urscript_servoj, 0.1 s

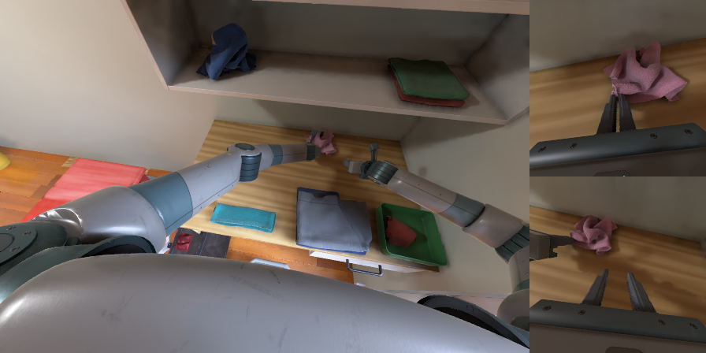R joints 43 51 -73 102 18 -50 65, 687 -309 898, 69 6 -72, 9 -100 0, 42. L joints 57 -10 -95 34 19 -39 79, 815 -110 819, 71 -11 -70, -11 -99 4, 7. Torso joints 872. Base. Head 10 58. Camera 123 9 1582, 52 9 -85, 17 -98 0
servoj([0.7589, 0.8963, -1.2710, 1.7859, 0.3090, -0.8731, 1.1270]) # right
rq_move(171) # right
servoj([0.9923, -0.1799, -1.6600, 0.5973, 0.3233, -0.6754, 1.3864]) # left
rq_move(242) # left
set_torso([0.872])
set_base([0.000, 0.000, 0.0000])
set_head([0.1744, 1.0130])

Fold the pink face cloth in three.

servoj([0.7595, 0.8962, -1.2712, 1.7849, 0.3103, -0.8725, 1.1262]) # right
servoj([0.9908, -0.1877, -1.6589, 0.5813, 0.3335, -0.6695, 1.3765]) # left
rq_move(240) # left
set_base([0.000, 0.000, -0.0001])
